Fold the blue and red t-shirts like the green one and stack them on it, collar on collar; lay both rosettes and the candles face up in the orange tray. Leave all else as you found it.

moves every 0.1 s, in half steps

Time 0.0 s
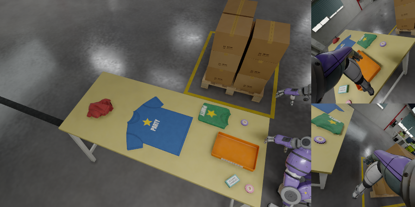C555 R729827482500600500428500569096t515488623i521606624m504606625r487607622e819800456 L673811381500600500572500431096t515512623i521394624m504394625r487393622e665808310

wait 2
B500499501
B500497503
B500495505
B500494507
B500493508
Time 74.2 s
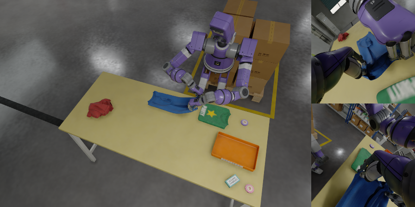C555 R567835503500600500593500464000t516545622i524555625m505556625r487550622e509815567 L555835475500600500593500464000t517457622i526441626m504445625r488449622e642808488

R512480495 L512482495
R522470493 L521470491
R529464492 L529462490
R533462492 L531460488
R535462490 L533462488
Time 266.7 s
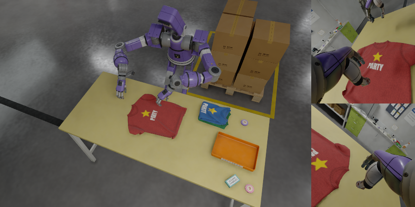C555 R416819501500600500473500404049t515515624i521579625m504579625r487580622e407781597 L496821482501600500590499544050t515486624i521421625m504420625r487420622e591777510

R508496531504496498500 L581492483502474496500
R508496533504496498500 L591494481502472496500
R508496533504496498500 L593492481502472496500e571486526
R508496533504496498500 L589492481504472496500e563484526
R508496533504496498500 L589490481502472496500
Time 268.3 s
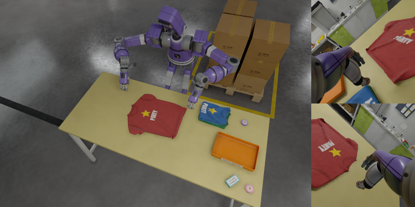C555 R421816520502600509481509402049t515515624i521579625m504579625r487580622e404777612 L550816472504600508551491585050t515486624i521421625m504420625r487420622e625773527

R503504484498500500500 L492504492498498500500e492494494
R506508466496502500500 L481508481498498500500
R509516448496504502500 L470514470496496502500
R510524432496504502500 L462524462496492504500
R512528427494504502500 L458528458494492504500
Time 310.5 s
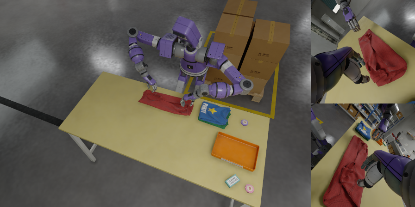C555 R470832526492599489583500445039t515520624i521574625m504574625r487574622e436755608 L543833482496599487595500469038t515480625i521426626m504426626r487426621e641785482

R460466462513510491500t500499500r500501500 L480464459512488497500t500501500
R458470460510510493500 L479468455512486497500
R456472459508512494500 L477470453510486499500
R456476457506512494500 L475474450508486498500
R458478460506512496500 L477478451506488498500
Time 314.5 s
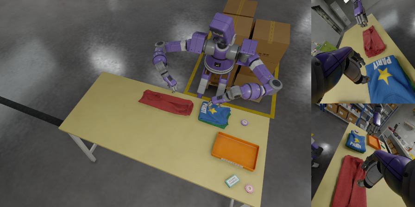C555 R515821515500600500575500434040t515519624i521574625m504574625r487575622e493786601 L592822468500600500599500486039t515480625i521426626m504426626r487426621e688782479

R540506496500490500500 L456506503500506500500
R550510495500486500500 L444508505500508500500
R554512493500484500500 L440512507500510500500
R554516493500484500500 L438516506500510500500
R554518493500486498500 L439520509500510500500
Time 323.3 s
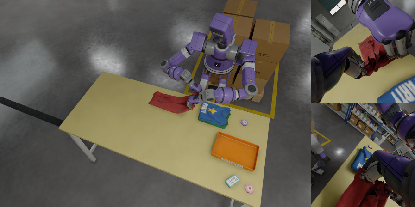C555 R563829505500600500593500462001t515542622i518558625m504557625r488552622e504810568 L553829476500600500593500462000t516457623i521442625m504443624r487448622e647788474

hold
L500500500
R500500500
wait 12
R506490498 L504490500
R510480499 L510480499
R518466497 L516466495
R522458493 L520458493
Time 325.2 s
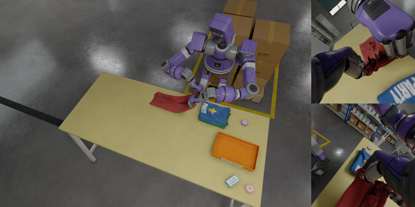C555 R566824504500600500593500462001t515542622i518558625m504557625r488552622e505809565 L556824476500600500593500462000t516457623i521442625m504443624r487448622e649786474

R526454494 L525454491e520472493
R526458494 L526458494
R529458492 L529456492
R531460490 L531460492
R535460490 L533460490
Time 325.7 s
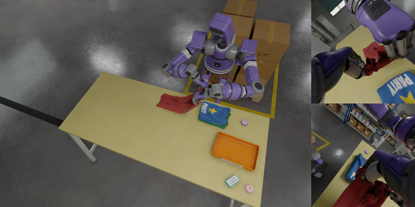C555 R573813502500600500593500462001t515542622i518558625m504557625r488552622e507806554 L563813473500600500593500463000t516457623i521442625m504443624r487448622e655780472

R537464490 L535464488
R539468488 L537468488
R541472486 L539472488
R543476484 L543476484
R545482485 L547482483
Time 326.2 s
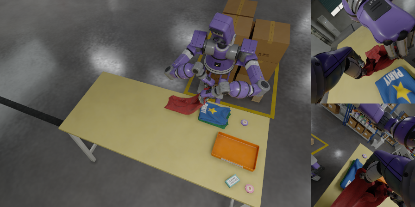C555 R584805498500600500593500462001t515542622i518558625m504557625r488552622e513802541 L573805470500600500593500463000t516457623i521442625m504443624r487448622e663777472

R547488483 L547488483e538488502
R549494483 L547496483
R547508483 L545508483
R543520482 L543520482
R537528484 L539528484
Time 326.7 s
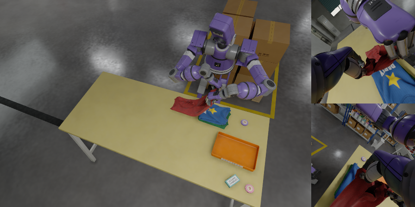C555 R596807494500600500593500462001t515542622i518558625m504557625r488552622e521801532 L585807465500600500593500463000t516457623i521442625m504443624r487448622e673777473

R535534486 L535534486
R533536488 L533538486
R533538486 L533538486
R533538486 L533538486
R533540488 L531540488
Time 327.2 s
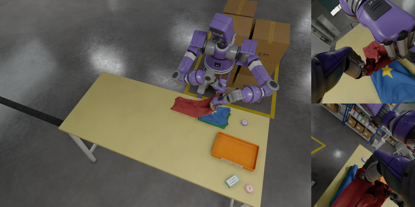C555 R605817490500600500593500462001t515542622i518558625m504557625r488552622e528806530 L594817462500600500593500462000t516457623i521442625m504443624r487448622e681782476

R531540490 L531540488
R529542490 L529542488
R527542488 L529542488
R527542490 L527542490e518508509
R527542490 L527542490
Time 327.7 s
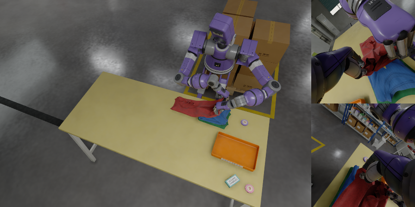C555 R612828487500600500593500462001t515542622i518558625m504557625r488552622e533811530 L601828459500600500593500462000t516457623i521442625m504443624r487448622e687786479

R527544490 L527542490
R525546489 L527546490
R523544491 L525544489
R523546491 L523548491
R521544491 L521546491
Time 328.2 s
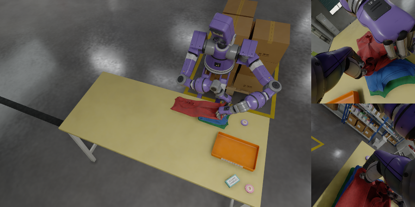C555 R619840485500600500593500462001t515542622i518558625m504557625r488552622e538816531 L608840456500600500593500462000t516457623i521442625m504443624r487448622e691790482

R516538495 L514538493
R510526497 L508526496
R504514498 L504514498
L502506500
R500500500
hold
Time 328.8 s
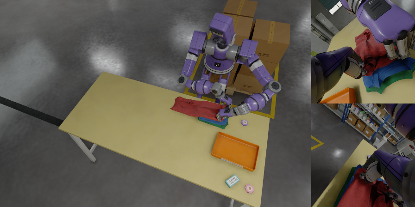C555 R620844484500600500593500462001t515542622i518558625m504557625r488552622e540818532 L609844456500600500593500462000t516457623i521442625m504443624r487448622e692792483

hold
R500506500 L500506500
R502512500 L502512498
R502516500 L502514498
R502514500 L500514498
R500514500 L500514500
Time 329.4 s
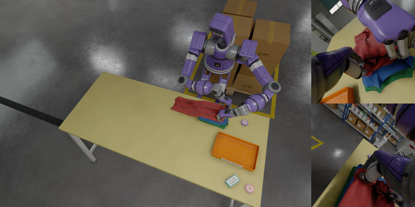C555 R621847484500600500593500462001t515542622i518558625m504557625r488552622e541820533 L610847455500600500593500463000t516457623i521442625m504443624r487448622e692793483

R502514498t503523489i502483493m500491496 L502514500
Rt502516493i502487495m500493497 L504508500t502481492i499515495m500506498r500499500
R504504498t502514495i501489496m500494497 L504504498t500496499i500506498m500501500r500495500
R504500498t501509497i499491497m501496498r499501500 L506500498t499507502i501500500m500498501r500493500
R506500498t500499500i500497499m501500499r499505500 L506500498t499508502i501499500
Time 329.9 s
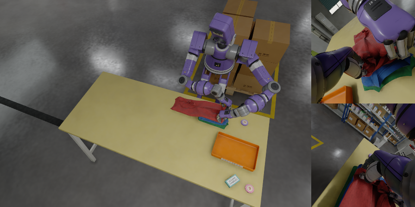C555 R621849484500600500593500462002t516541623i521558625m504558625r488553622e541820533 L611849455500600500593500462002t516460624i521442625m504442625r487443622e692794484

R506500498t499492501i500503500m500504500r500507499 L506500498t499511501i500496500m500495500r500495500
R506500498i500502500m500502500r500507500 L504502496t499505500i500498500m500498500r500498500
R504500496t500490501i500507500m500506500r500508500 L504502496t500505500i500494500m500496500r500495500
R504500496t500494501i500503500m500503500r500504500 L504500498t500501500i500496500m500498500r500498500
R504500498t500494500i500505500m500505500r500506500 L506500498t500504500i500493499m500495500r500495500
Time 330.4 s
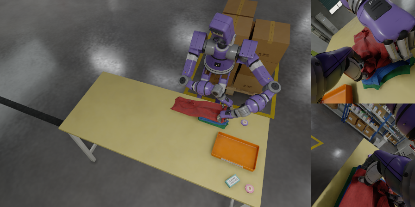C555 R623849483500600500593500462018t515530624i521563625m504563625r487563621e543820533 L612849454500600500593500462018t515469625i521436625m504437625r487437622e692794484

R506500498t500498500i500502500r500503500 L506500498t500502500i500496500m500498500r500498500
R506500498t500496500i500505500m500505500r500505500 L504500498t500505500i500493500m500495500r500495500
R506500498t500498500i500503500m500503500r500503500 L504500498t500503500i500499500m500497500r500497500
R504500498t500495500i500505500m500505500r500505500 L504500496t500505500i500498500m500494500r500495500
R504500498t500497500i500502500m500502500r500502500 L506500496t500503500m500497500r500497500
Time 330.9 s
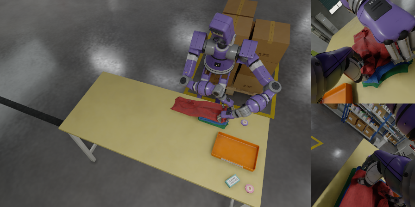C555 R624849483500600500593500462028t515525624i521569625m504569625r487569622e544820532 L613849454500600500593500462029t515474625i521430625m504431625r487431622e693794484

R504500498t500495500i500505500m500504500r500504500 L506500498t500505500i500496500m500495500r500495500
R504500498m500503500r500503500 L504500498i500496500m500497500
hold
hold
L500500500
Li500501500
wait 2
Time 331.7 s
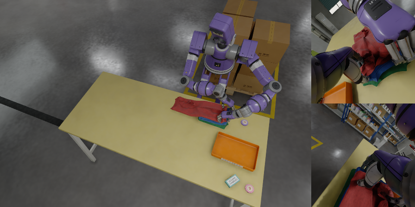C555 R625849482500600500593500462038t515521624i521574625m504573625r487574622e544820532 L614849454500600500593500462038t515479624i521426625m504427625r487426622e694794485

R500482500 L500484500e502486496
R500462500 L500462500
R496438500 L498440502
R488428503r500501500 L492426504t500501500
R469426512 L476426507
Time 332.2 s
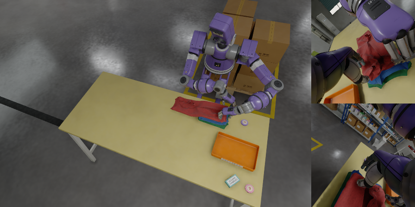C555 R623835483500600500593500462038t515521624i521574625m504573625r487574622e543815528 L613835454500600500593500463038t515480624i521427625m504427625r487426622e694789484

R449440519t500499500m500501500 L459440512m500499500r500499500
R433452522 L447452517
R426460526i500501500 L443460517i500499500
R422472528 L443472517e461488480
R420482527 L443482517
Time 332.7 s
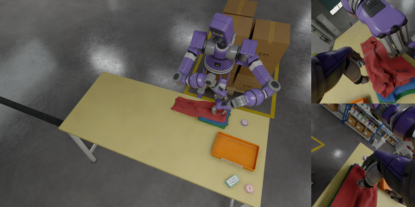C555 R605825489500600499593500462039t515520624i521574625m504574625r487574622e530811533 L599825458500600500593500462039t515480624i521426625m504426625r487425622e686786479

R420492529 L441490519
R420496529t500499500m500501500r500501500 L443496517t500501500
R416500531 L443500517
R416500531 L445500517
R418502531 L445500517
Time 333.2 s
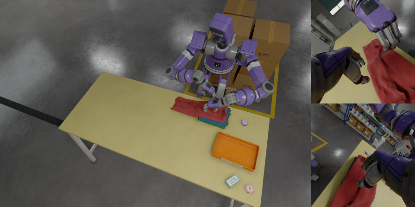C555 R583824498500600499593500462041t514519624i521575625m504575625r487575622e514810547 L584824463500600500593500462040t514481624i521426625m504426625r487425622e675786475

R418502531 L445500517i500499500m500499500r500499500
R420500529 L447500515e456496491
R418500529 L447500515e456494493
R416500531 L447500515e456496495
R416500533 L449500515
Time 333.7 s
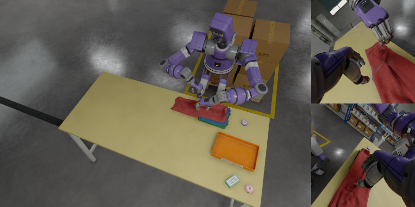C555 R562824506500600499593500462041t514519624i521575625m504575625r487575622e502806566 L570824467500600500593500462041t514481624i521425625m504425625r487424622e663785473

R418500533 L451500515
R422500530i500501500 L453500513t501501500
R436500524 L461500512
R453502517 L471500508
R473502510 L486500505
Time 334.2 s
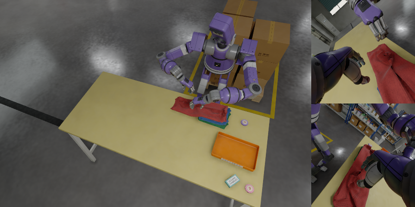C555 R545824512500600500593500462041t514519624i521575625m504575625r487575622e496800582 L560824470500600500593500462042t515481624i521425625m504425625r487424622e653786473

L496500500
R500500500
hold
L498500502
R496502502 L490502507
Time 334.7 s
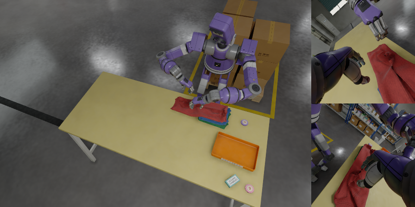C555 R545824512500600500593500462041t514519624i521575625m504575625r487575622e496799583 L560824470500600500593500463042t515482624i521425625m504425625r487424622e652786473

R492506506 L477506517
R485510511 L463510524
R481514513 L452514531
R479518513 L448520535e455502507
R481524513 L448524535
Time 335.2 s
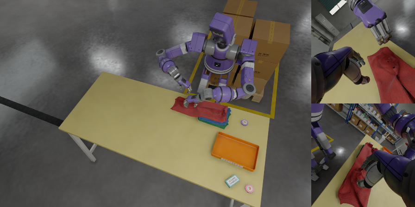C555 R541827515500600500593500462041t514519624i521575625m504575625r487575622e495797588 L549828477500600500593500462042t515482624i521425625m504425625r487424622e644787475

R483528513 L448526531
R483530511 L450530531
R485532511 L452532531
R485534509 L452536529
R487538509e499494516 L454538527
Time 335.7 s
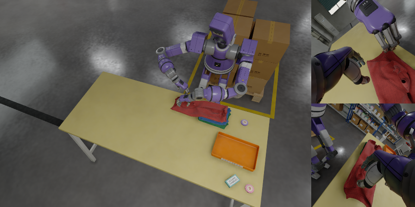C555 R537836518500600500593500462041t514519624i521575625m504575625r487575622e495796594 L536836485500600500593500462042t515482624i521425625m504425625r487424622e632790479

R490540507 L454540525
R494544508 L458544526
R496546506 L461546524
R496550506 L465550522e463510524
R496552504 L469552518e467500520
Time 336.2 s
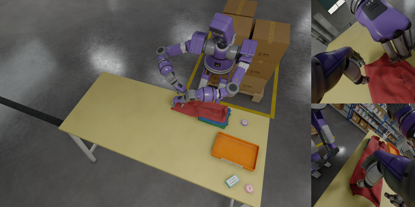C555 R535848520500600500593500462041t514519624i521575625m504575625r487575622e496798597 L526848491500600501593500462042t515482624i521425625m504425625r487424622e621795485

R498546502 L475544513e473502516
R500534502 L484534507
R500516502 L492518504
R500506500
hold
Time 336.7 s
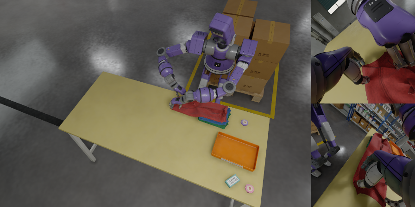C555 R535854520500600500593500462041t514519624i521575625m504575625r487575622e497800598 L522854493500600500593500462042t515482624i521425625m504425625r487424622e616796488

L500500500
hold
R500504500 L500504500
R500508500 L500510500
R500516500 L500516500
R500520500 L500520500
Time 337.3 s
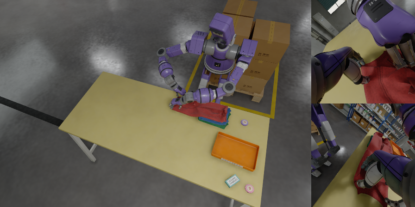C555 R535856520500600500593500462041t514519624i521575625m504575625r487575622e498801598 L522856493500600500593500462042t515482624i521425625m504425625r487424622e616797489

R500522500 L500522500
R500520500 L500522500
R500518500 L500518500
R500514500 L500514500
hold
